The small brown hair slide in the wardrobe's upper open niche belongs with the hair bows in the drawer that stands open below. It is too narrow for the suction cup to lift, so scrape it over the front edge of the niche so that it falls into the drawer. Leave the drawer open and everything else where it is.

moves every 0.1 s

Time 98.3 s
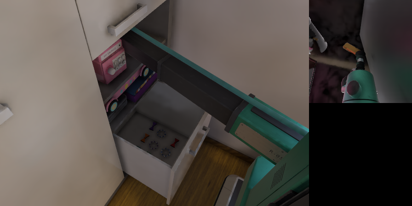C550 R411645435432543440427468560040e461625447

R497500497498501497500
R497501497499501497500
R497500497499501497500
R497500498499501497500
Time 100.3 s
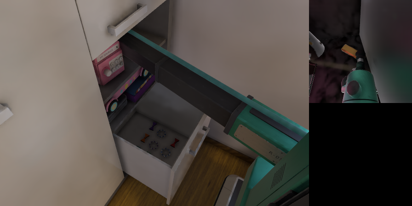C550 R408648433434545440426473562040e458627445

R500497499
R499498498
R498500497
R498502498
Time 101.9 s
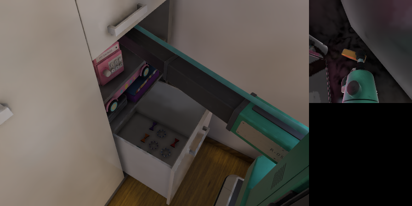C550 R418649442424547455448498585040e471627446

R523502521498515498500
R524502522499516499500
R524502523499517499500
R524502523500517499500
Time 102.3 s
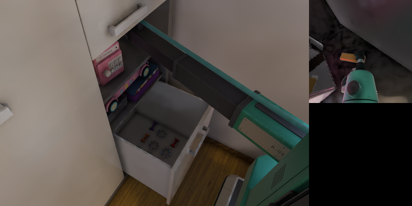C550 R429649451416547473470501595040e484627446

R523502521501516499500
R523502521503514498500
R524502520506512497500
R526502518510510496500
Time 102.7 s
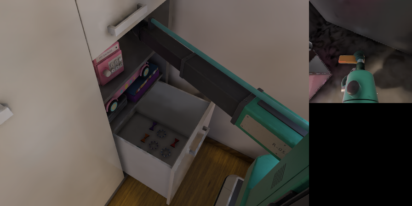C550 R439649460414551493489495599040e495625444

R529502514513507495500
R534502510514505495500
R538502506514504496500
R538502499512502498500
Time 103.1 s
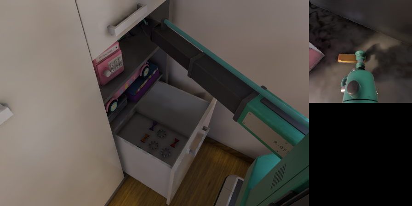C550 R454649463418556510495476597040e507623439

R538501493510500499500
R537501488508498498500
R536501483507497497500
R534501481508496496500
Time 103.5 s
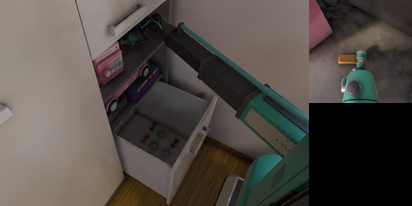C550 R469649457419557514492465593040e521623431

R535501481509495494500
R535501481510493493500
R533500481510493493500
R527500484509494495500
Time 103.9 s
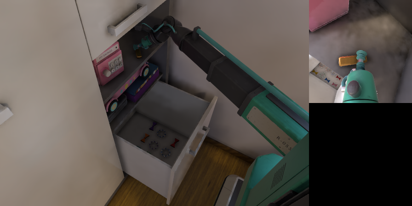C550 R483649449424563516479454586040e533621421

R520500488508495497500
R512495494510495500500
R505490498510496502500
R501492500506498502500
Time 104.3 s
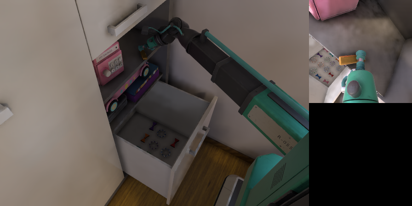C550 R488647446423560519474442578040e538620416

hold
hold
R500499500
hold
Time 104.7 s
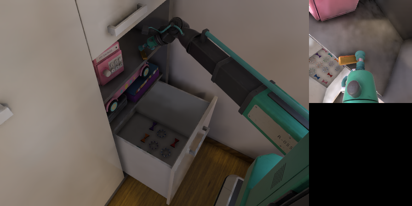C550 R488646446422560519474442577040e539619416

hold
hold
R496500498503496498500
R492501496505492495500
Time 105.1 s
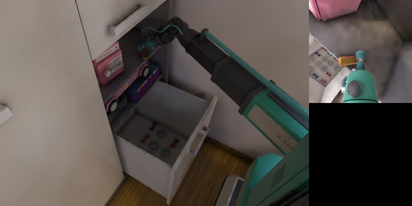C550 R487646446423561518470440574040e538619416

R489502494505489492500
R487504493505487490500
R490508495504488490500
R495511497502490490500
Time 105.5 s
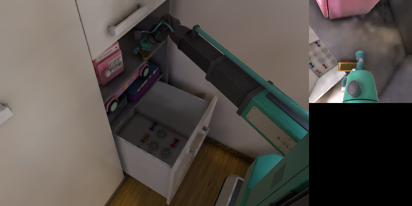C550 R482649443430571509450442564040e531617418

R504509499502492490500
R512505500502493490500
R516502501501495491500
R515501501500496493500
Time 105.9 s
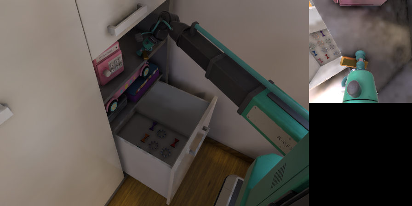C550 R487651443440580505436449557040e530615420

R511500500500497495500
R508500500500497497500
R506500500499498498500
R506500500499498498500
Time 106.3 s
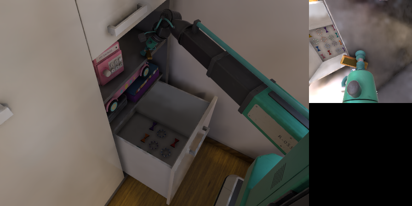C550 R490651443443582502432452555040e531614422

R506500500499498498500
R506500500499498498500
R506499500498498498500
R505498500498498499500
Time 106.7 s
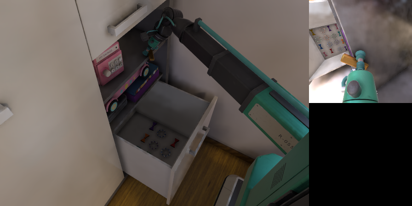C550 R493651443446584498429455554040e533613423

R502494500497497502500
R499490499495497504500
R501488496494496503500
R507489491493495501500
